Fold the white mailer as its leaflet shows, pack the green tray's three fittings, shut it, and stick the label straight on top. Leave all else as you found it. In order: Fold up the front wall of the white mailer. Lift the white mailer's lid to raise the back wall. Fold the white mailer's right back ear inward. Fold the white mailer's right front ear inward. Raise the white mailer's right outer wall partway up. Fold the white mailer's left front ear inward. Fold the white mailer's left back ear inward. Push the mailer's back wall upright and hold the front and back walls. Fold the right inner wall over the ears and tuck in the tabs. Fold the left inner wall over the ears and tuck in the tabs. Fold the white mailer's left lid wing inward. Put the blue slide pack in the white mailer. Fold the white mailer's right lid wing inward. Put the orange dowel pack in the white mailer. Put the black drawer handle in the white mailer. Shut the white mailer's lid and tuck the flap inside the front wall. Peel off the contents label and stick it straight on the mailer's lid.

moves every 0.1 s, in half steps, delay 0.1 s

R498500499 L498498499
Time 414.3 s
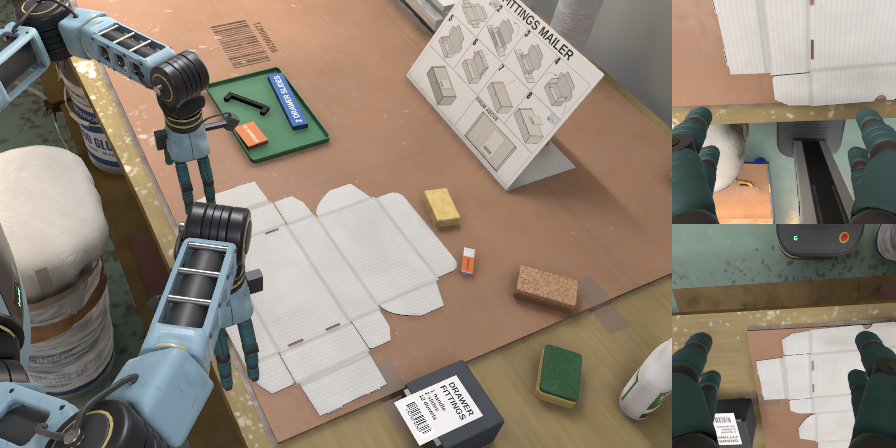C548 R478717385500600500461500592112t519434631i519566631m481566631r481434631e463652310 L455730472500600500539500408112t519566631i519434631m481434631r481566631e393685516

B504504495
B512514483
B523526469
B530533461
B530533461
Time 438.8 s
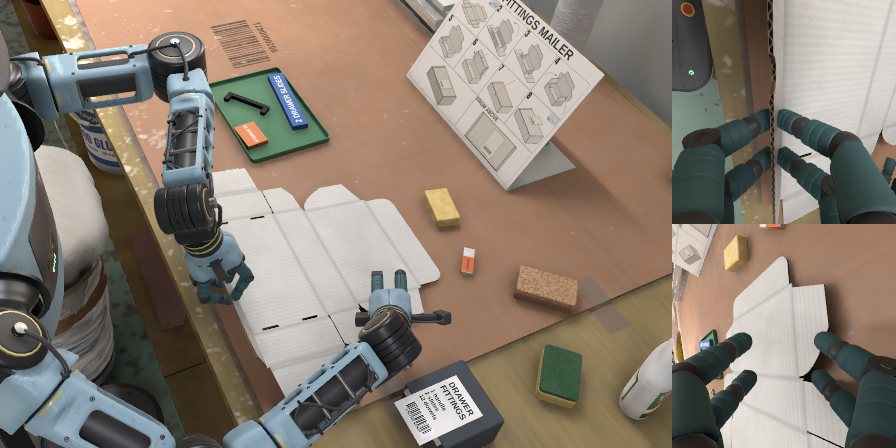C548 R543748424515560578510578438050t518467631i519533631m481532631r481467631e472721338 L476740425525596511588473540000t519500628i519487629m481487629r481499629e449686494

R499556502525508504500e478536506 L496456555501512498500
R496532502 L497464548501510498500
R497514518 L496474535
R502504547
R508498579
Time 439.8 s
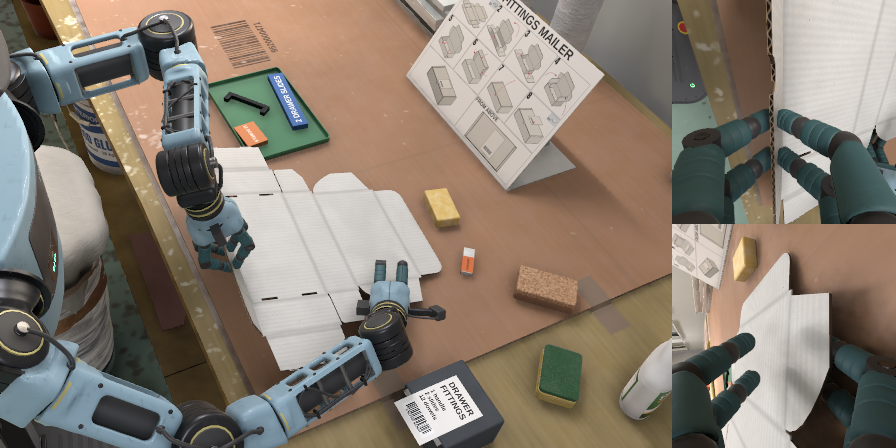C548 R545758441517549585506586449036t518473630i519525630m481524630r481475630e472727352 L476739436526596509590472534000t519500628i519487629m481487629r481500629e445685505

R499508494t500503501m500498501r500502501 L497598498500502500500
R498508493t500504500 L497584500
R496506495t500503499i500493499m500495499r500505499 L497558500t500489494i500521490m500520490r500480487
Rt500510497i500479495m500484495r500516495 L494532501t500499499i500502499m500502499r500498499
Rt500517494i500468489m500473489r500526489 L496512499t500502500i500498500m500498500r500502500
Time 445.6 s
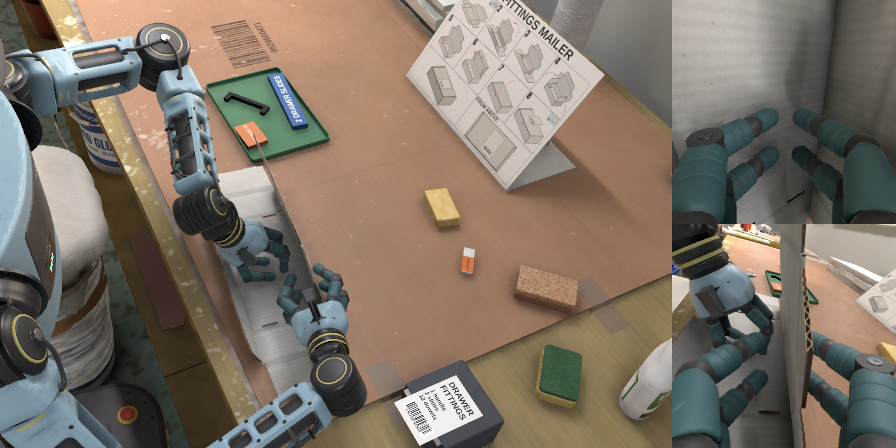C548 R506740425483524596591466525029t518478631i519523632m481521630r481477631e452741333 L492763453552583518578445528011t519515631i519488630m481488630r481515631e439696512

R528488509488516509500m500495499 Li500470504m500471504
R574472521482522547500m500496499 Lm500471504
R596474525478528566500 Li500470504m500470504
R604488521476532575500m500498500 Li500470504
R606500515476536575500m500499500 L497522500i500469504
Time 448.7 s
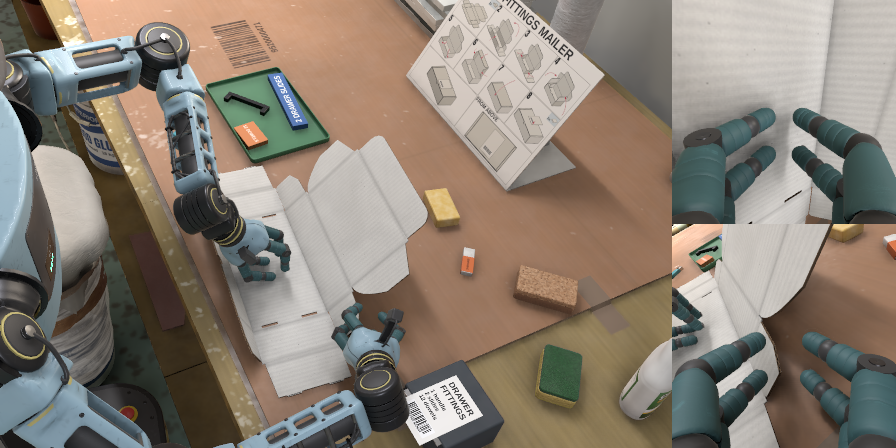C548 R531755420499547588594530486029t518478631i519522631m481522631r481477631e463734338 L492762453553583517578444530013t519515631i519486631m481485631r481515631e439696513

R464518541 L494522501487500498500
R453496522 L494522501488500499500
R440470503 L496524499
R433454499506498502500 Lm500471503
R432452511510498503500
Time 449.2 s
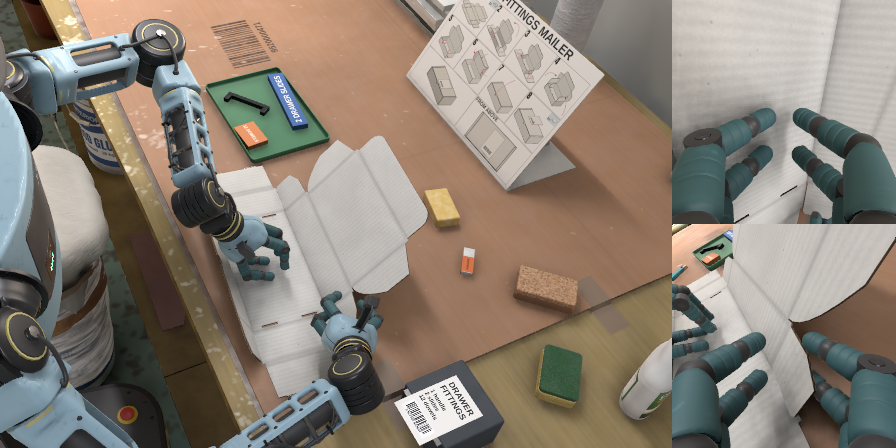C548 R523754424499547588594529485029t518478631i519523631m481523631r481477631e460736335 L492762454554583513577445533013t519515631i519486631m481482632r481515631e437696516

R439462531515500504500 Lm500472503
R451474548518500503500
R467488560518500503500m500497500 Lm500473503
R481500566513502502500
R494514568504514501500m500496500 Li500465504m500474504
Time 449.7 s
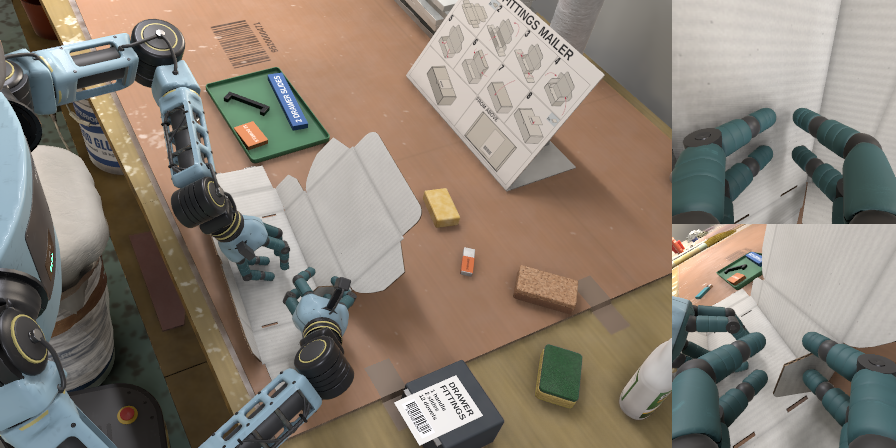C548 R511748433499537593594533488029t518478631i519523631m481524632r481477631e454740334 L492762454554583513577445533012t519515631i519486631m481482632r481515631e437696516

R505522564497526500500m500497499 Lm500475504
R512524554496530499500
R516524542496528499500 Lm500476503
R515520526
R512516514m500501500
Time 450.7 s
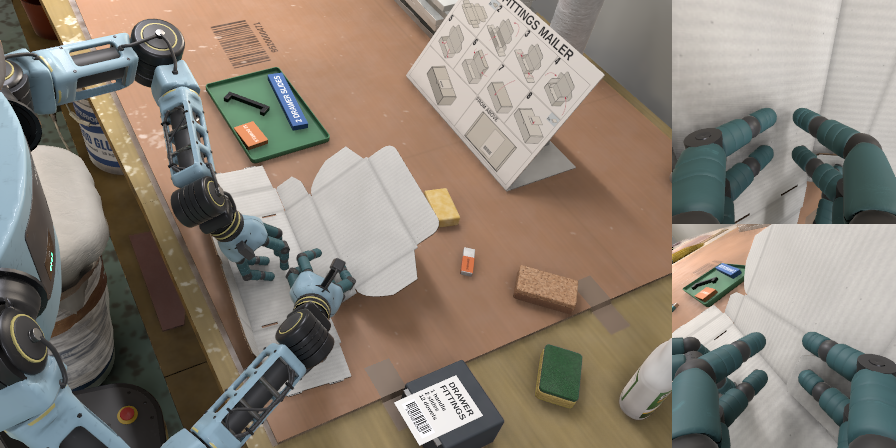C548 R514753444515539591590532472029t518478631i519523631m481521631r481477631e454743340 L492762454555583512577445533012t519515631i519486631m481483632r481515631e437696516

R491454408493470482500 Li500464504
R486452386488462476500 Lm500480503
R472456381490458473500
R448464386490456473500m500499500
R428476393493456472500 Lm500481503
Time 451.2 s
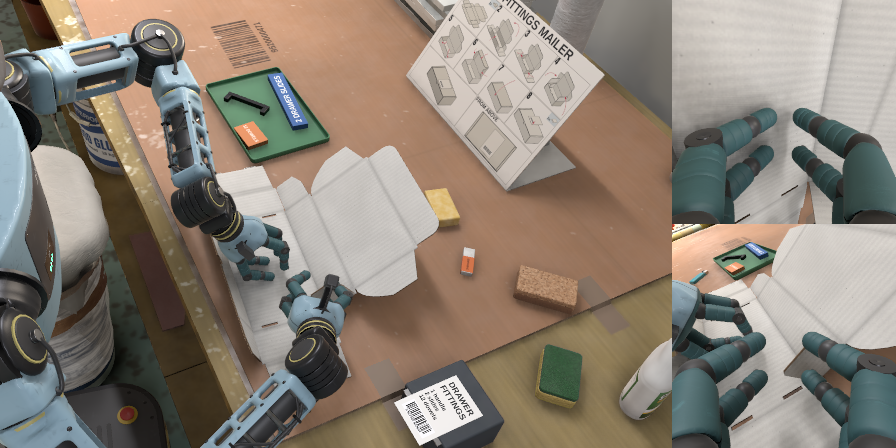C548 R509743422498543590599516495029t518478631i519523631m481523631r481477631e453735325 L492762454554583512577445533012t519515631i519487631m481483632r481515631e437696516

R410490404495454474500
R400506417499454474500 Li500463503
R407536444501452476500 Lm500482503
R421566475502454477500
R448578503504460481500
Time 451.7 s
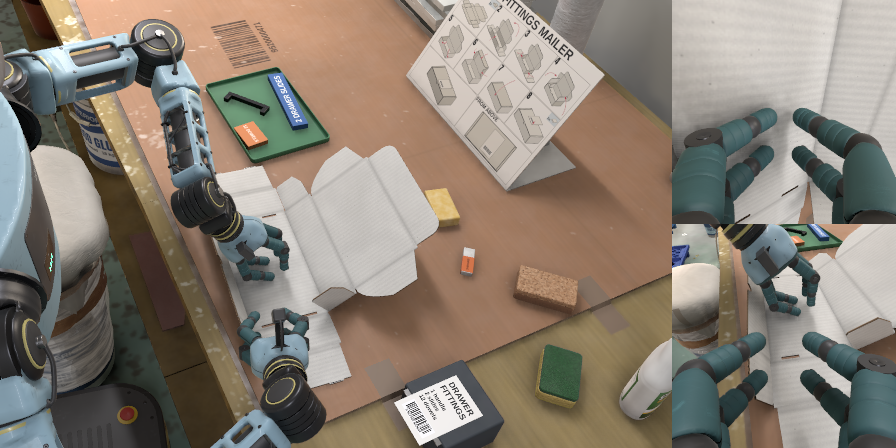C548 R491745407481547586597498523029t518478631i519523631m481522631r481477631e444731313 L492762454554583513577445533012t519515631i519487630m481484631r481515631e437696516

R474570518504468485500 Li500462504m500483504
R518534526
R551500531502490497500
R565478544506498499500 L498522499i500462503
R558476556510496503500 Lm500484503
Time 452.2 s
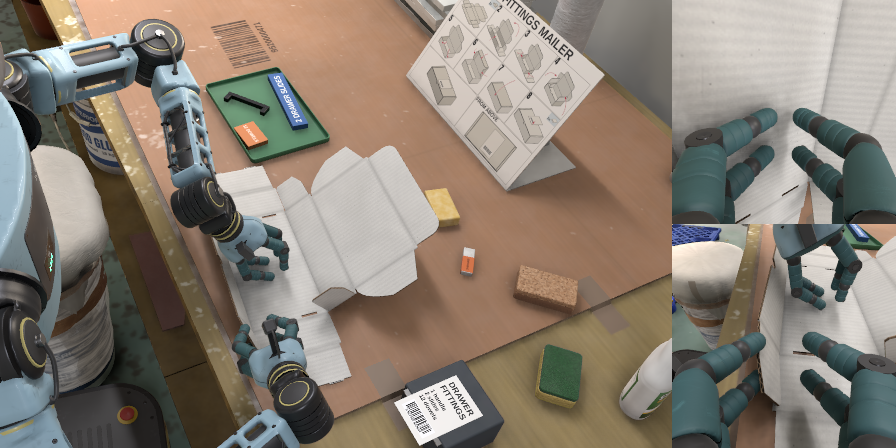C548 R492753412469546583591489540029t518478631i519523631m481522631r481476632e448736321 L492762454554583512577445532012t519515631i519487630m481484632r481515631e437696516

R535482569514482505500 Li500461503
R514486578515464506500
R491492578514452505500r500502499
R472498574510448503500r500503499 Lm500485503
R456504562504452501500
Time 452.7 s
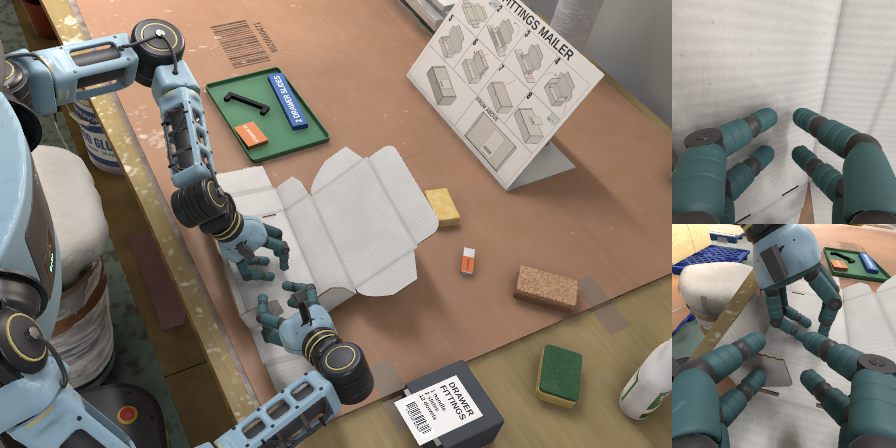C548 R495750425450537579582489557029t518478631i519523631m481522631r481477631e459737337 L492762454554583512577445532012t519515631i519487630m481484632r481515631e437696516

R448508549500456497500
R447512533495464496500 Lm500486503
R453514519494470495500 Li500460503
R466512509
R478508503498490499500 Lm500487503
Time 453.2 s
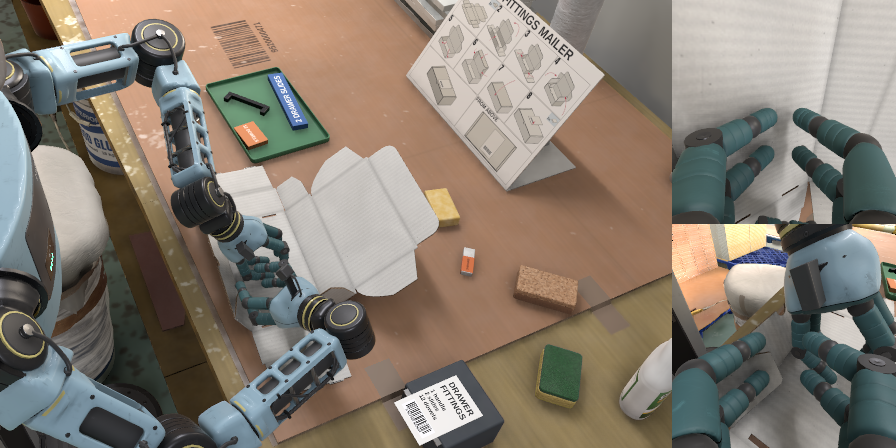C548 R484752433431538561562488578029t518478631i519523631m481522631r481479630e464736350 L492762454554583512577445532012t519515631i519487630m481484632r481515631e437696516

R487506500r500499501
R494504498500500500500r500498501
R511496498502506501500
R530490493502510501500 L498520499m500488503
R544484471502510501500r500497501 L498510499i500459503
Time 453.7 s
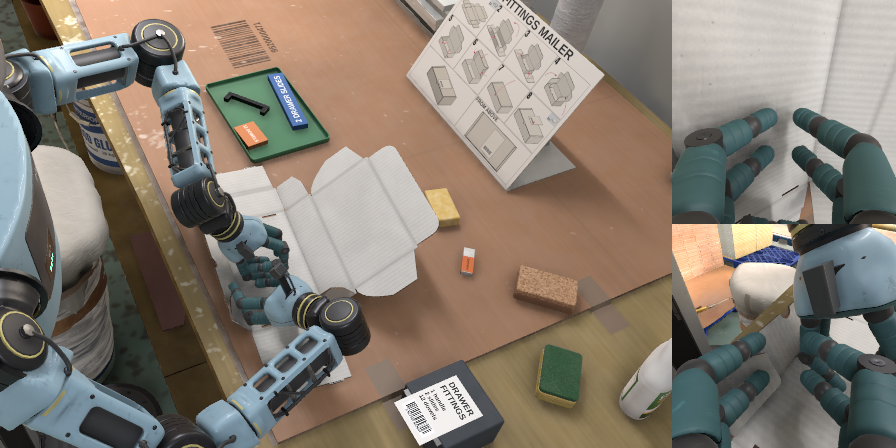C548 R484752433431538561562488578029t518478631i519523631m481522631r481479631e464736350 L492762454554583512577445532012t519515631i519487630m481484632r481515631e437696516

R553480447501506498500 L498492499t500504500i500456501m500485502r500503500
R553478427508500483500 L498460499498500506500i500455501m500485502
R550478420515494464500t500494500i500505501m500506500r500494500 L497428498499500512500t500503500i500457499r500503500
R549480419522488444500t500486500i500514501m500514500r500487500e507472448 L492406494498500516500i500466498m500501499
R549484419526484432500i500513500r500488499 L487398488498500516500i500502500m500509498
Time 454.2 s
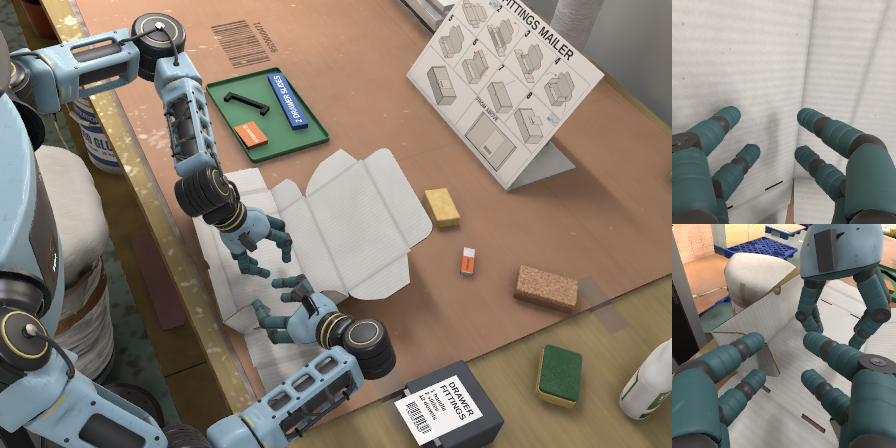C548 R496748420437544564558472576038t518472632i519527631m481527631r481472632e466732343 L492752453550586512580449533055t519518631i519447632m481470634r481518631e437691517

R549490419525480426500 L468412473498500516500i500529500m500511498
R549496419523478422500 L447434457500502517500i500534500m500508498
R549500419521476423500 L428464443500502517500i500526498
R549508422518474423500 L420486437500500517500i500514498e529486459
R543526430516470422500 L418508436500500517500
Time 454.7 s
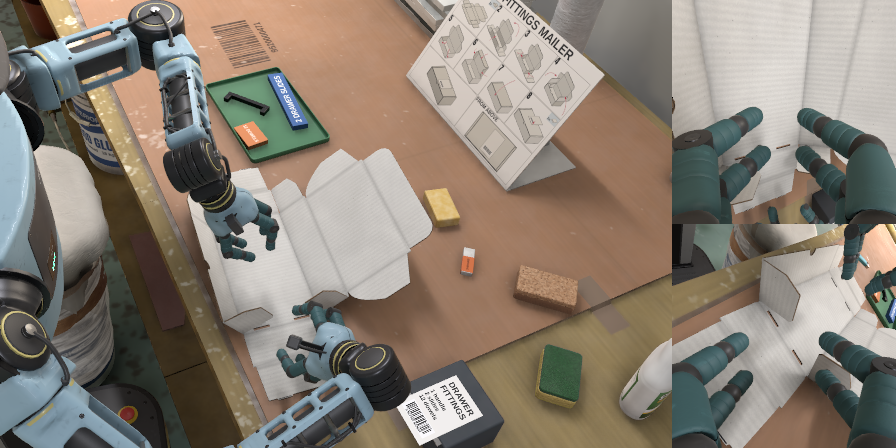C548 R507748402457562565520436574056t518464631i519536631m481536631r481464631e464728331 L481740445539591511585459533023t519518631i519479632m481481631r481518631e440685512

R535544444514470425500 L423524439500500517500
R520552467509474434500 L444540458500502517500
R507548488506480449500 L467546477
R498534499504488468500 L486534495500500507500
L494518501
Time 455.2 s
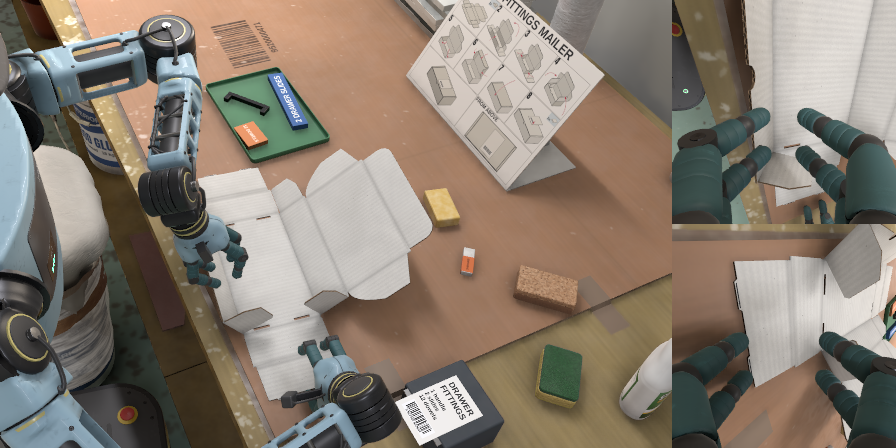C548 R512758395475572565477431569056t518464631i519536631m481536631r481464631e459729324 L471747436530595511589468532021t519518631i519481631m481481631r481518631e444688506

R496504502499498494500 L497506500499500502500
hold
L497500500
hold
R499500502
hold
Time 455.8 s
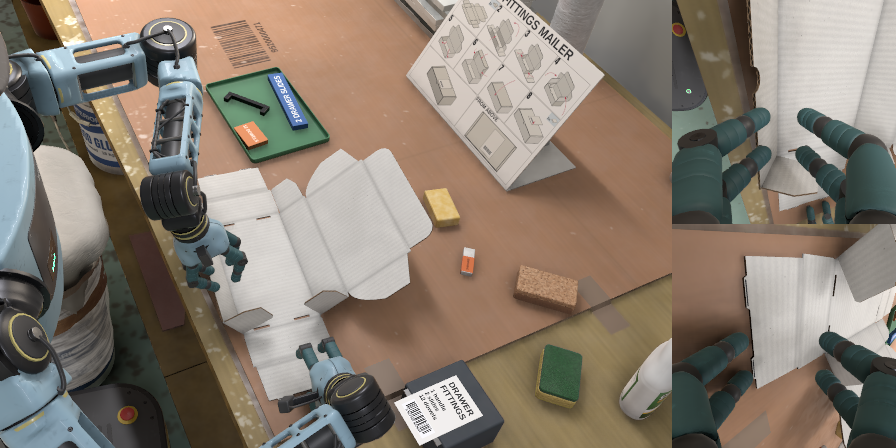C548 R512758395477573564475432569056t518464631i519536631m481536631r481464631e458729324 L471748436529595510589469532021t519518631i519481631m481481631r481518631e444688506

hold
L496500502
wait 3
L476502489500502500500
L459508481
L462514484
L485520494t500499500i500502500m500501500r500499500
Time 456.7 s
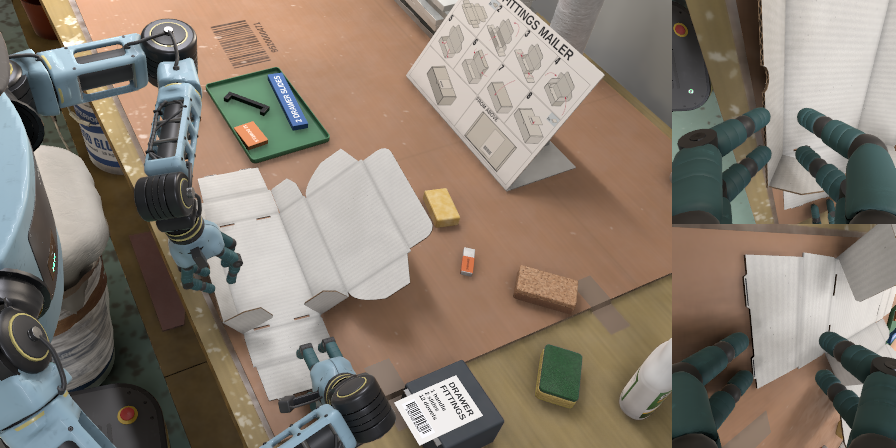C548 R512758395477573564475432569056t518464631i519536631m481536631r481464631e459729324 L468748435529595510590469532021t519518631i519481631m481481631r481518631e445688505

L505526504t500496499i500507498m500506498r500494498
L512532507t500495500i500505500m500504500r500495500
L514534508t500495500i500505500m500504500
L514532505t500496501i500504501m500503501r500497501
L508522506t500495500i500505500m500504500r500496500
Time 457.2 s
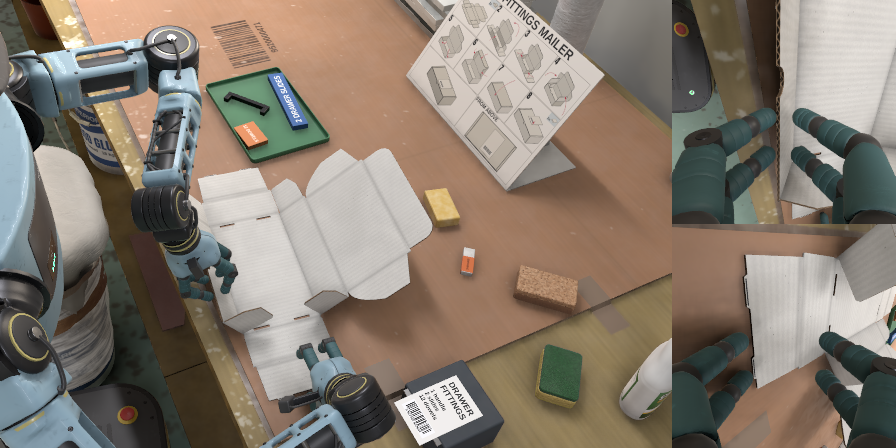C548 R512758395477573564475432569056t518464631i519536631m481536631r481464631e459729324 L468754434529595510590469531011t519514631i519486631m481485631r481514631e445691504

Lt500495500i500505500m500504500r500495500
L499502502t500494500i500506500m500505500r500495500
Lt500495500i500505500r500495500
Lt500500499i500500499m500504500r500495500
R497498500 L499498502t500493497i500509496m500507497r500493497
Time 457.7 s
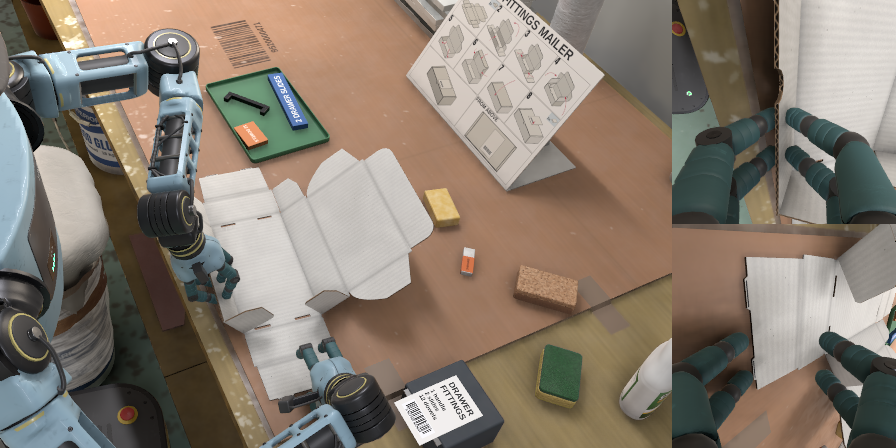C548 R512758395477573564475432569056t518464631i519536631m481536631r481464631e459729324 L469757435529595510590469531000t519508632i519491632m481490631r481508631e445692504

R500498497 L506492502494500498500t500483491i500525486m500522488r500478487
R500498493 L512482504490500497500t500475485i500537474m500534476r500467475
R500498490 L518474506486498495500t500474483i500539470m500537472r500465472
R498498496 L518472506486498495500m500536472
R489498524 L514480505489498494500i500538470
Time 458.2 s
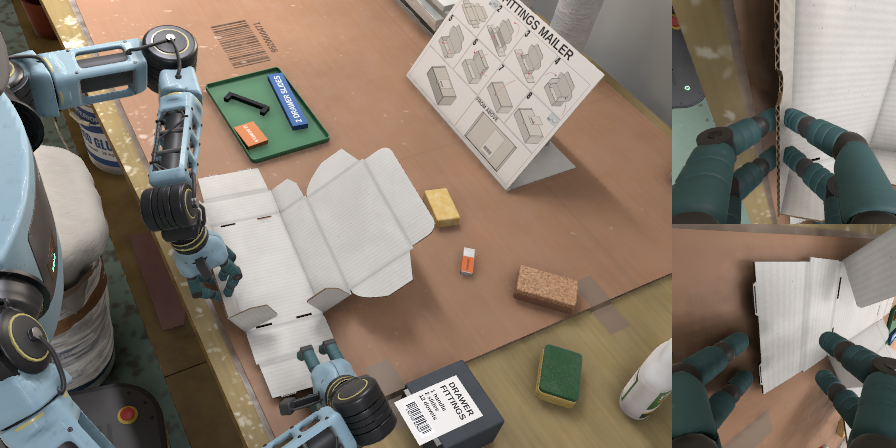C548 R513758394477573564475432569056t518464631i519536631m481536631r481464631e458729323 L471754435531595505589469534000t519505630i519493631m481493630r481505630e443692508

R481496548504498501500t500506500i500494500m500494500r500506500
R485494536520498507500t500512500i500488500m500488500r500512500 L506502502500500503500
R496486505539500515500t500512500i500488500m500488500r500512500 L508512499507500508500
R502464487557500521500t500504499i500494499m500494499r500506499 L512518497510500510500
R500436493568500523500t500513496i500480494m500480494r500520494 L514520495512500511500
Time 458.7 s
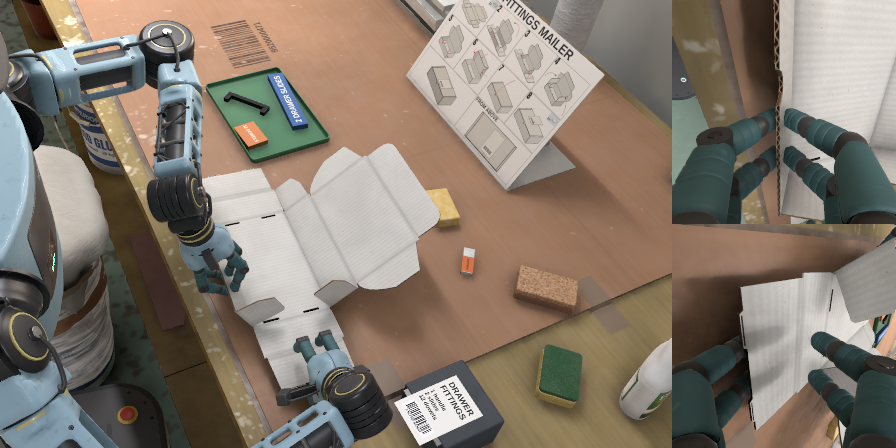C548 R511757399473563573479422559035t518475632i519526631m481526631r481474631e457732325 L474753436530595505589471534000t519505630i519493631m481493630r481505630e443692507

R493420512568500523500t500523491i500467486m500467486r500534486 L513516500506500512500
R488418529560500520500t500524490i500466484m500466483r500535483 L512512504500500513500
R481424546545500517500t500513495i500481491m500481491r500521490e495520524 L512508507496500515500
R477432558529500512500t500486506i500520508m500519507r500483506 L511508508495500516500
R474444568503500502500t500484506i500524508m500521507r500480507
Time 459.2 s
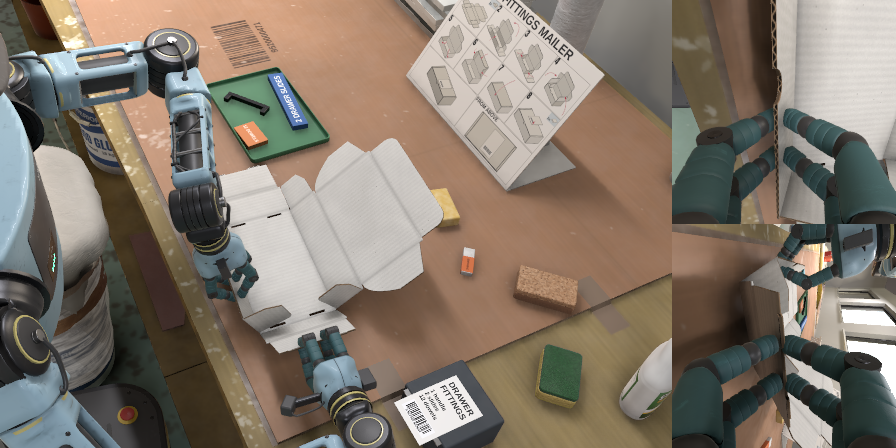C548 R510742402466525591491403523000t518489626i519505625m481507626r481492626e455736329 L477756435522597507591477534000t519505630i519493631m481493630r481505630e444693505

R480464553494500498500t501483505i500525506m500522505r500478506
R486484532t501494501i500509501m500508501r500484503 L500504503
Rt500501499i500499499m500499499
Rt500504499i500494499m500495499r500495501 Lt500476485r500467474
Rt500504499r500505499
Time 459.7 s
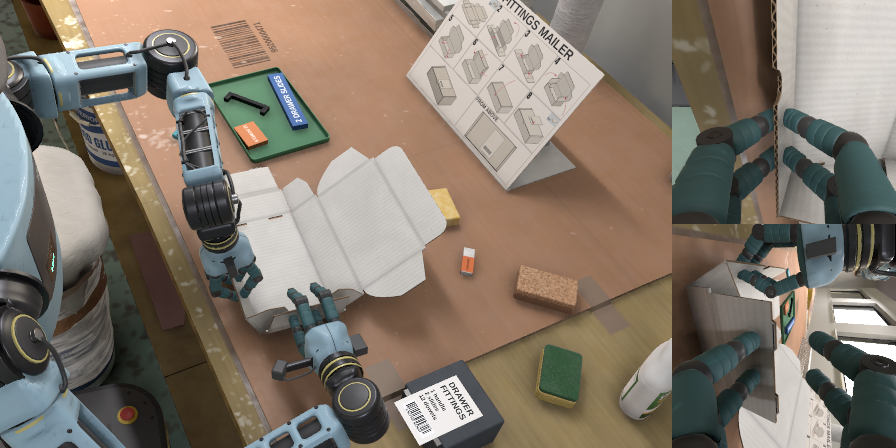C548 R506735411466524591492403522035t519474632i519526632m481525631r481468633e456737331 L477756436517598506592482534000t519505630i519493631m481493630r481505630e444693505

Rt500504500r500509499 L499500502
Rr500509499
Rt500503500r500506499
Rt500503499
hold
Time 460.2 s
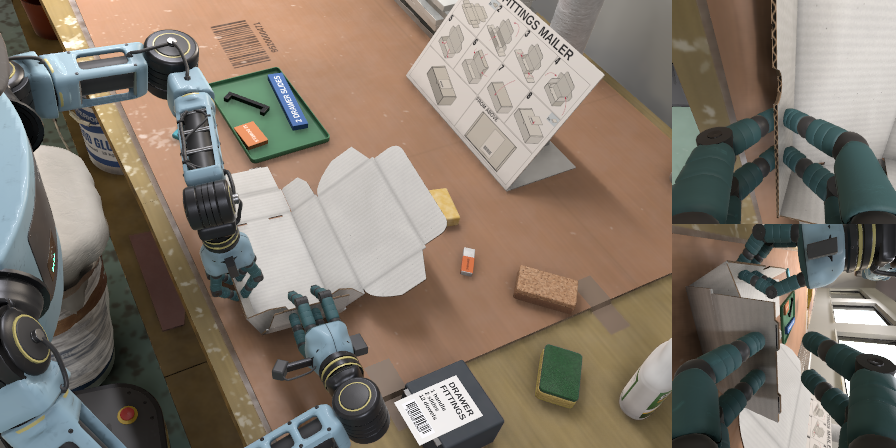C548 R506735411466524591492403522029t519478631i519523631m481523631r481476632e456737331 L478756436517598506592482534000t519505630i519493631m481493630r481505630e444693505

R496496505497500498500 Li500539468m500536471
R491490518491500496500 L496504502
R484486538480502493500 L498506503
R473482570470502490500t499500500 Li500538469
R463486595462502487500t500499500
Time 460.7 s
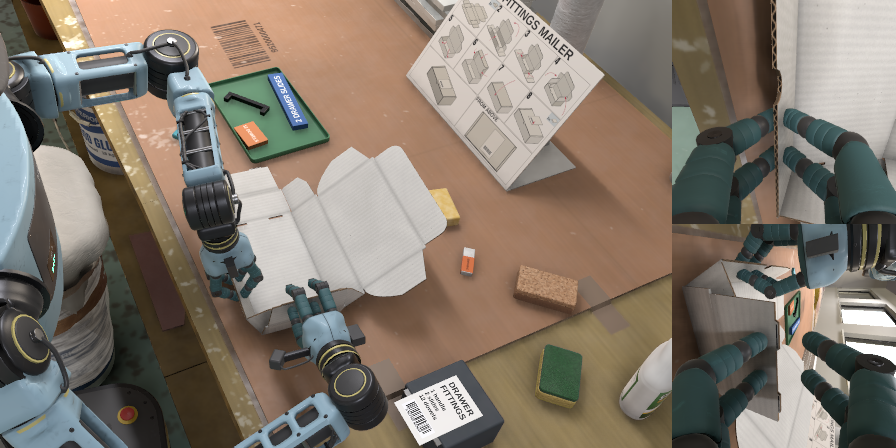C548 R505734415467531589489405529027t519479631i519523631m481523631r481477631e457736331 L478756436517598506592482534000t519505630i519493631m481493630r481505630e444693505

R461496608456500485500
R465500596458500483500
R479490557459500484500
R494472515461500485500
R504448485456500485500
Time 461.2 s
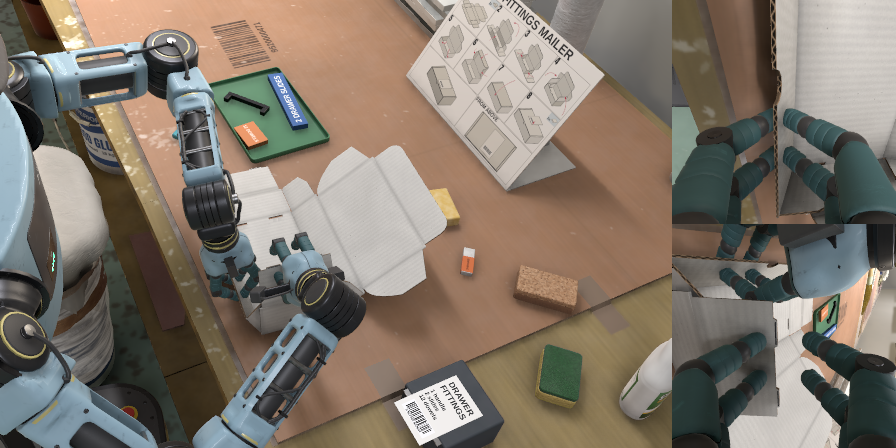C548 R499732432473562574479421558028t519478631i519522631m481523631r481477631e467729339 L478756436517598506592482534000t519505630i519493631m481493630r481505630e444693505

R507438478455500483500t500499501
R504442488456502485500
R496458505461500485500 L494504501501502498500t500484491i500528482m500526483r500477485
R488476529462500487500 L488502499504502488500t500496498i500507497m500507497r500494497
R482490547465500486500 L481500496507500480500t500501500i500498500m500498500r500501500
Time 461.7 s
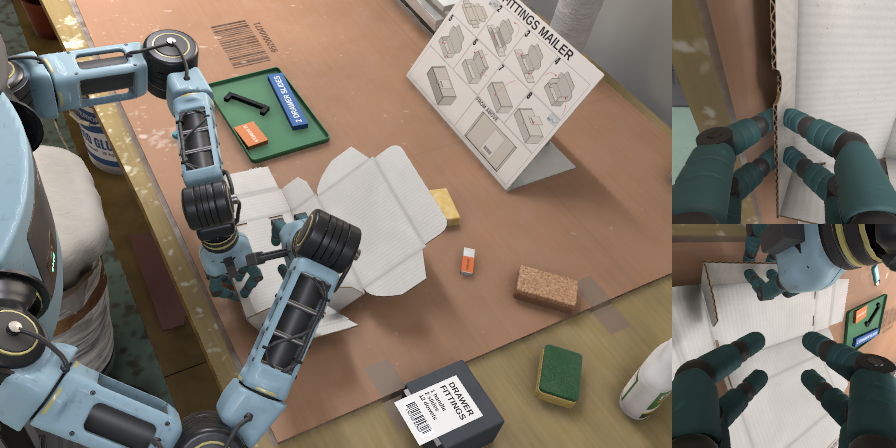C548 R499723430481584551471445579029t519477632i519522631m481523631r481477631e477716345 L477756436519598507592480533000t519506630i519492631m481492630r481506630e444693505

R478504556467500487500 L475500494506500479500t500503500i500496500m500496500r500503500
R475514556467500487500t500493500i500508500m500507500r500493500e520460563 L472490491505500484500t500507500i500493500m500494500r500506500
R476526552468500489500t500481500i500519500m500519500r500481500e517460560 L470460490t500516500i500485499m500485500r500516500
R479534547467500487500t500477500i500524500m500523500r500476500e512460557 L471432496495490496500i500488499m500488500r500514500
R484542541467500487500t500483499e509460554 L474418515474462498500t500509501i500493500m500492500r500510501
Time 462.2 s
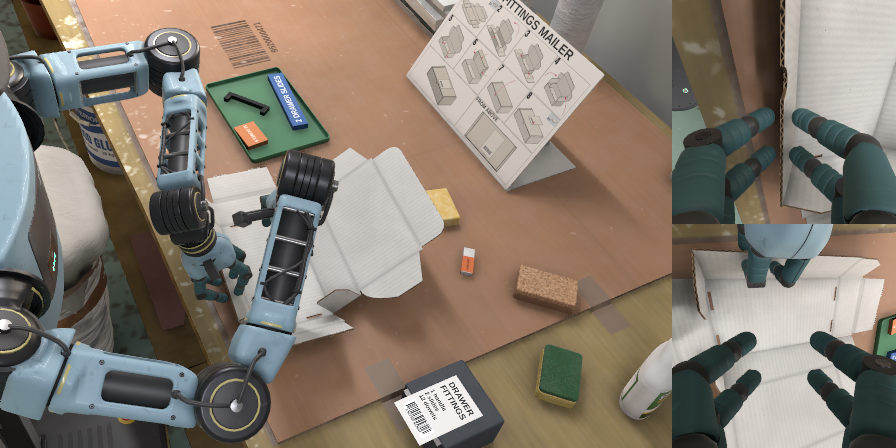C548 R495727441489595529468469589059t519461632i519537632m481537632r481463632e481708359 L472751434529595510589469534024t519520630i519480631m481480631r481518630e445690504

R485546536468500486500 L477422540452434497500i500498500m500498500
R487552530468500486500 L478440566437414497500
R488554526470500487500t500499500e497480553 L477458583430406503500
R491558518471500488500e498476546 L477474590430404510500
R493558512476500492500m500501500 L476482595431404515500
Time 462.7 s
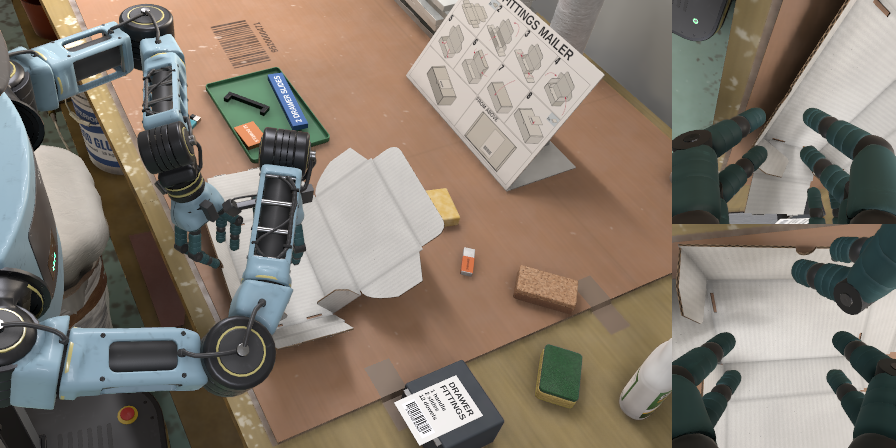C548 R493737447497600508466491594078t519453631i519547631m481546631r481453631e482703369 L468740445530595489559490580029t519523631i519478631m481478631r481522631e432691521

R495560506 L476488595432406521500
R496562502494500498500 L474492594430408527500
R498562499 L474494594430412533500
R500562497 L476496595429414537500
R500562497 L476496595430416543500
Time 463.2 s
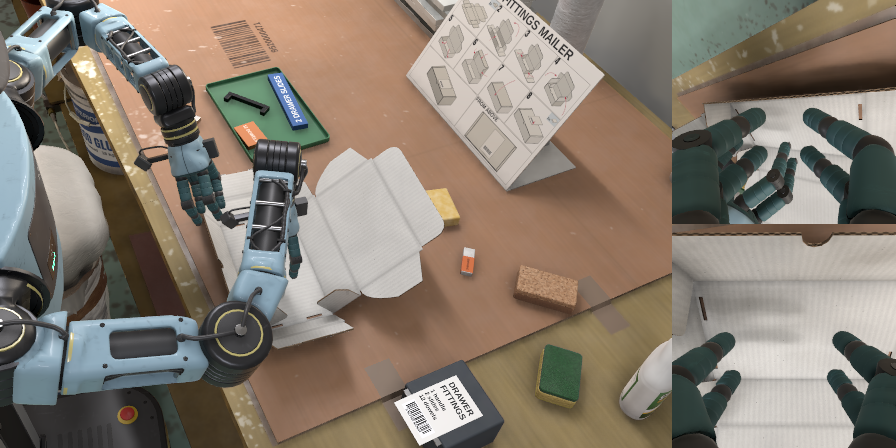C548 R493751448500600499466501594078t519453631i519547631m481547631r481453631e480705373 L462737466530586459487547587029t519523631i519478631m481478631r481523631e389693540

R500558497 L479498594429418547500
R498548496 L479500594430422553500
R498538496 L477502593431426558500
R500534497 L474506594430430563500
R498530499 L473514590429434567500
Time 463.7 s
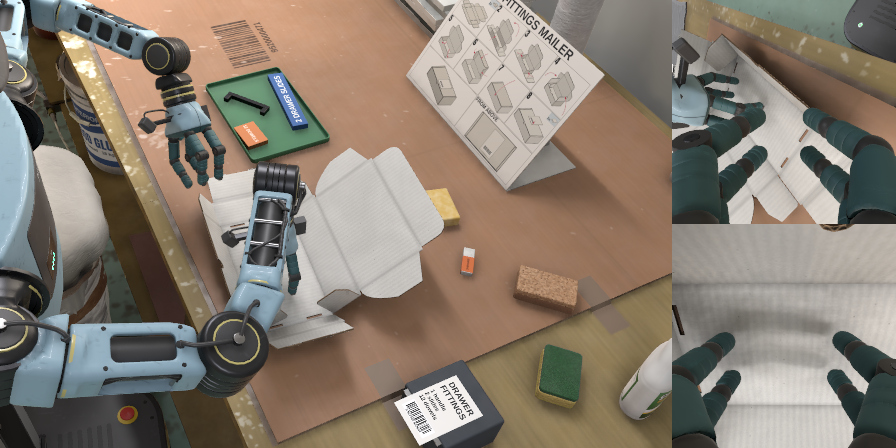C548 R493761448500600499466501594078t519453631i519547631m481547631r481453631e479709373 L458737484531572437432563539029t519523631i519478631m481478631r481523631e369688539

R498526499 L471528581430438570500
R498520499 L473544562433444572500
R500514497 L478562526439452567500
L485572494452464557500
L491568476471480536500
